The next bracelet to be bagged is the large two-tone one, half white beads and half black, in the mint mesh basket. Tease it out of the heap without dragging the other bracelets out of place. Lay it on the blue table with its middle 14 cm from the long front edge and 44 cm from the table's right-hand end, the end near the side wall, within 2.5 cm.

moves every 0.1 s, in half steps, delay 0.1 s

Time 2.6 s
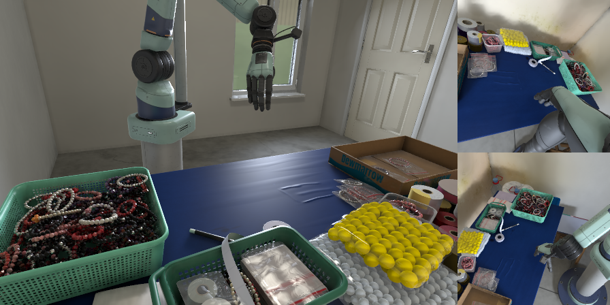C523 R530542461516598510479514403096t515488623i521606624m504606625r487607622l472604602e450435512

hold
Rm500498500
Ri498500500m500481499r500489501l500498501
Ri496500500m500456485r500458494l502476507
Ri495500500m502445462r502437467l506446496
Rm502460456r503450448l507439468
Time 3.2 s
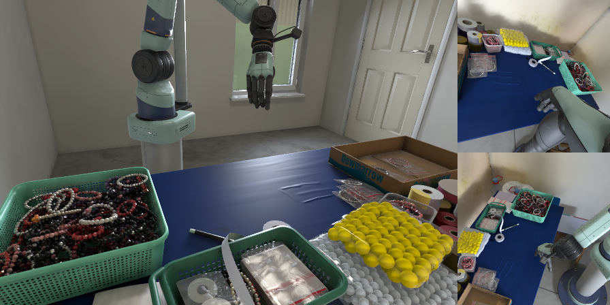C523 R530542461516598510479514403085t515488623i518605624m504572617r487576620l473589608e450435512

Ri498500500l505462455
Rl501489465
Rm500499494l500500486
Rt500501500i500499500m500500495r500501495l500501494
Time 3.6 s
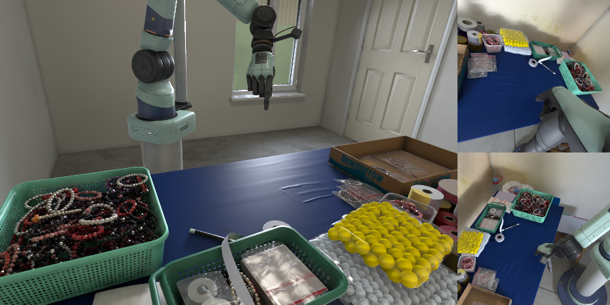C523 R530542461516598510479514403071t515488623i515605624m506543579r490539571l478538564e450435512

R489500487500502496500t500512501i500489501
R473500465503506490500t500514501i500487501
R452500438504510484500t500515501i500485501
R433500417503512477500t500513500i500486500
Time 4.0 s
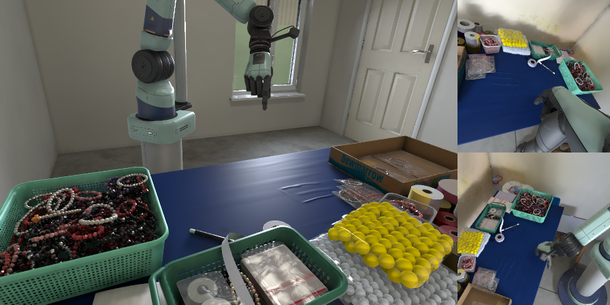C523 R528542458520598510477515404053t515500624i516593625m506544574r490540566l478539560e449435512

R419498402502514474500t500513500i500487500
R411498396502516471500t500513500i500488500
R409498390499518472500t500511500i500488500
R406498391496518473500t500509500i500488500
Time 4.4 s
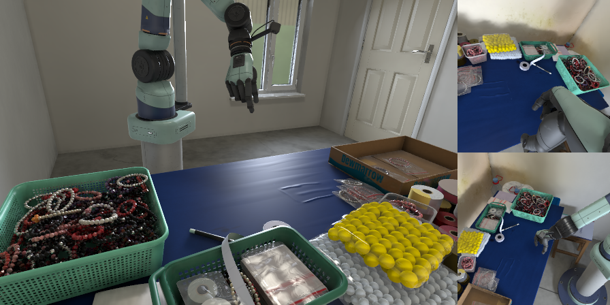C523 R516542443534593510472520406029t515516624i516577625m506543574r490540566l478539560e442433512

R408498392493518476500t500509500i500489500
R408496392490516476500t500509500i499495500
R407498394485514481500t500502500
R408498392482510483500t501511497i502487496m500500499r500500498l500501499
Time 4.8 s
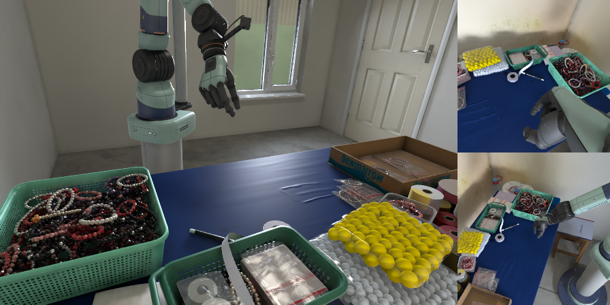C523 R501542425548588503467521408013t515526625i515566626m506543574r490540566l478539560e439433511

R408498392477508488500t500503500i500497500m501500500r500500499
R408500392475506491500t500511497i501490497m500500499r500500499
R407500394472502494500t502520493i503482493m500500497r500500497l501500497
R410502393469500499500t500502500i500498500m500500501r500500501l501500500
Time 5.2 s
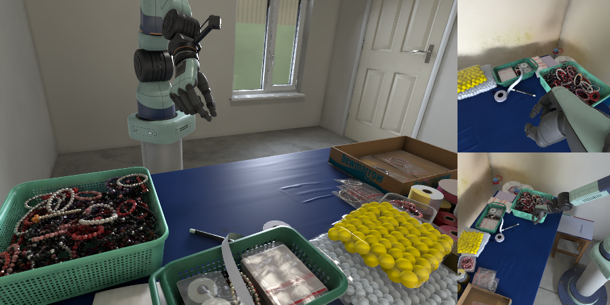C523 R487541407554584491464513408000t516535623i516556623m506543573r490540565l478540559e439434506

R410502393465496502500t499491503i498511504
R413504392463492505500l500500502
R411506391460490508500
R413510392459486510500
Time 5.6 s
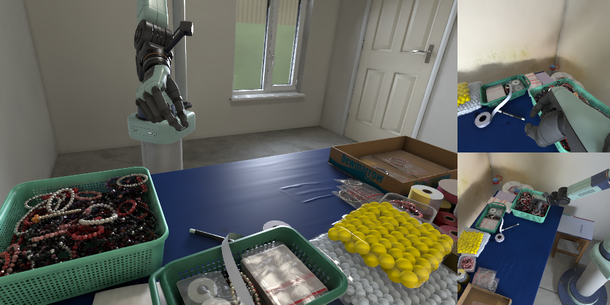C523 R472542389553581476467494406006t515531624i516562625m506543574r490540566l479539559e438436496

R416512394458484511500
R418516395457482513500
R422522395458480514500
R423528393458478514500e489564385
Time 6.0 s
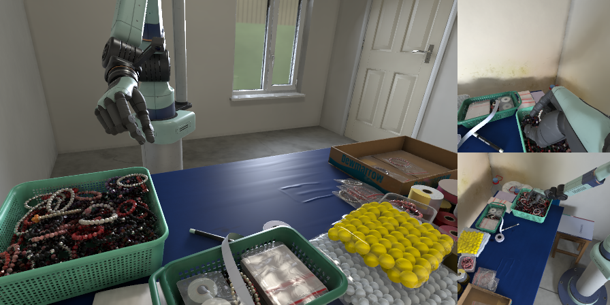C523 R459543371551577462477470407008t515530624i515563626m506543574r490540566l479539559e437441481

R431534395464480512500
R440542400472484510500
R451544413480490508500
R463544428
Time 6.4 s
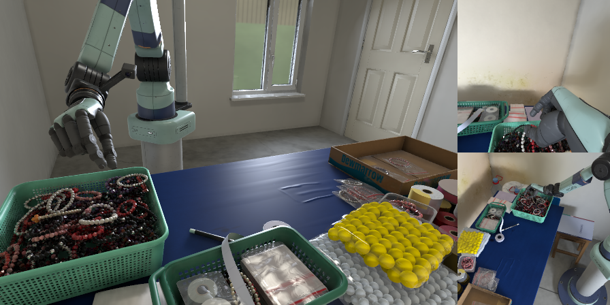C523 R448549353550573454490452413008t515530624i515563626m506543574r490540566l479539559e435452462

R478534452
R489520474
hold
R499500497500500500500
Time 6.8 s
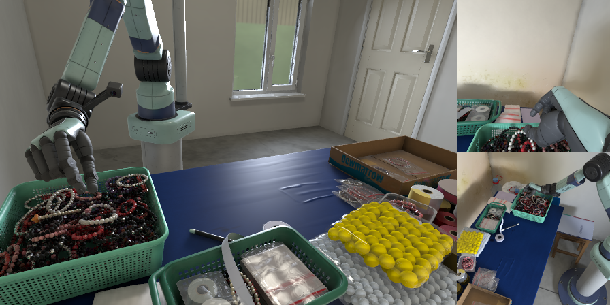C523 R444554346550572452491449414008t515530624i515563626m506543574r490540566l479539559e432460453

hold
R500500500
hold
R501504498
R506516494
R511530488502500501500
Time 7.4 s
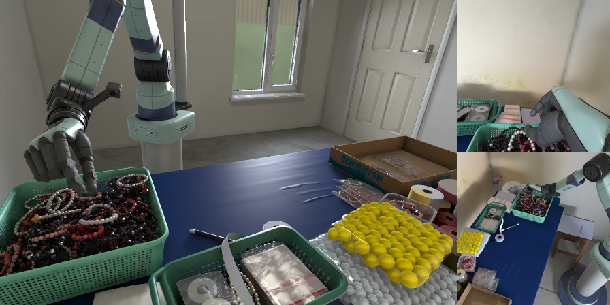C523 R444554345550572452492449414008t515530624i515563626m506543574r490540566l479539559e432460453

R516542483
R517548482501500503500
R514546482
R510542485e516532474
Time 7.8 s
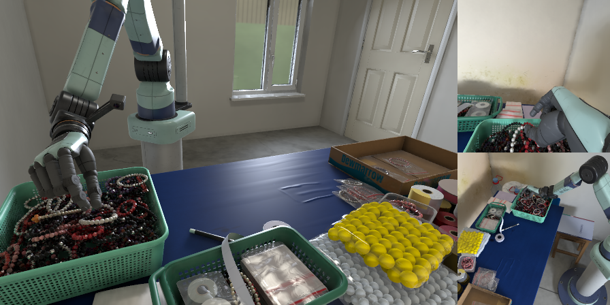C523 R446561343549573453492450414008t515530624i515563626m506543574r490540566l479539559e433464449

R507532488
R505522491
R503514495
hold
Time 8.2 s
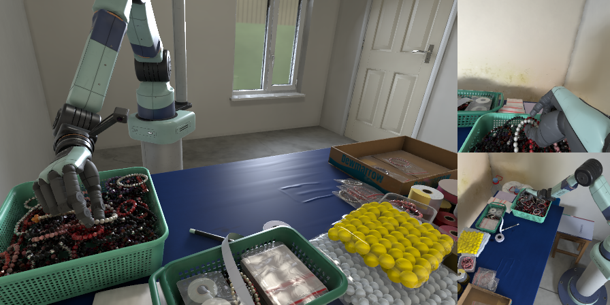C523 R447566341549573453492449414008t515530624i515563626m506543574r490540566l479539559e435469445

hold
Rt500501500i500499500
Rt500505500i500494500
hold
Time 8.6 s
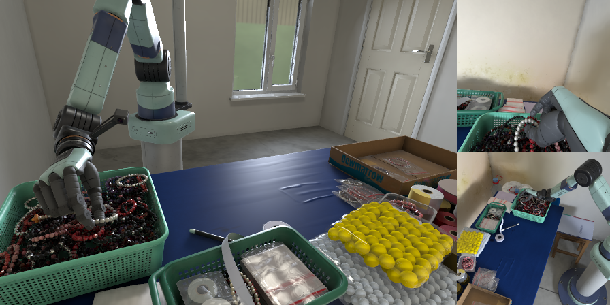C523 R448566340549573452492449414007t515531624i516562626m506543574r490540566l479539559e435469445

Rt500504500i501494500
Rt500504500i501494500
Rt500504500i501494499
Rt500501500
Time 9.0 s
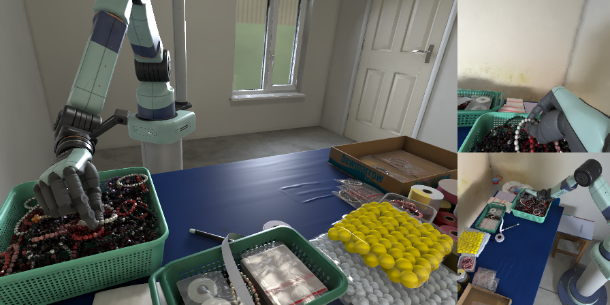C523 R448566340549573452492449414000t515535625i516555627m506543574r490540566l479539559e435469445

Rt501505498i501494497m500500499r500500499l500500499
Rt501510496i501491496m500500497r500500497l500500497
Rt501513496i502489496
Rm500500497r500500497
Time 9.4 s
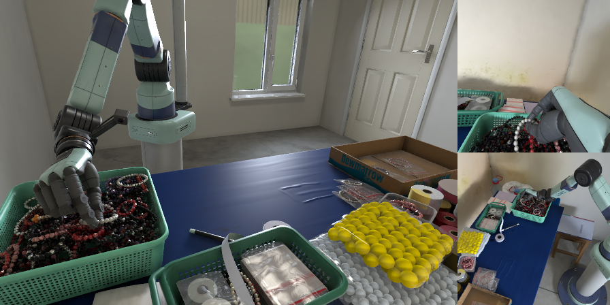C523 R448566341549573452492449414000t515536624i516554625m506543572r490540564l479540558e435469445

R500498500t501511496m500500497r500500497l501501498
R499492502m500500497l501501498
R498482504m500500497r500500497l501501498
R497470505m500500497r500500497l500500498
